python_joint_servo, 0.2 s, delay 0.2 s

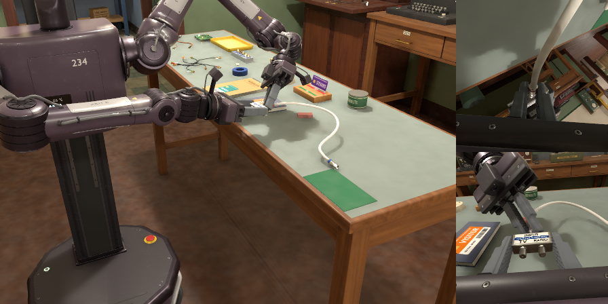R joints 84 -19 -97 82 -7 -8 -94, 275 450 881, -8 97 -23, 100 8 0, 54. L joints 27 144 -83 111 32 68 33, 270 490 876, 51 -63 -59, 79 7 61, 10. Torso joints 507. Camera 1216 -47 1312, -81 35 -47, 41 91 -2
right.servo_j([1.458, -0.335, -1.684, 1.433, -0.128, -0.133, -1.639])
right.gripper.move(0.054)
left.servo_j([0.467, 2.512, -1.454, 1.941, 0.551, 1.189, 0.568])
left.gripper.move(0.010)
torso.move(0.507)

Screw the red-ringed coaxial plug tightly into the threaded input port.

right.servo_j([1.455, -0.333, -1.686, 1.437, -0.122, -0.137, -1.642])
right.gripper.move(0.044)
left.servo_j([0.813, 2.409, -1.800, 1.939, 0.816, 1.114, 0.295])
left.gripper.move(0.001)
